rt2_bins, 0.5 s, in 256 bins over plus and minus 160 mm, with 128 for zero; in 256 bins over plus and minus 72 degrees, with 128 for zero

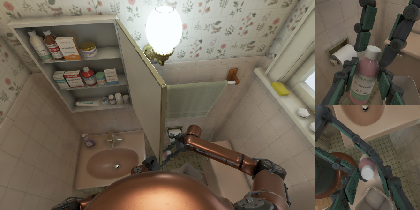R 439 -138 610, 3 43 -90, 100 -7 0, 40. L 439 -115 566, 53 -69 -49, -84 -47 -25, 40. Camera 56 -10 1596, 62 -8 -78, -12 -99 0

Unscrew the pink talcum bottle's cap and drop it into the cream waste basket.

0 128 128 128 128 128 128 255 128 128 128 128 128 128 253
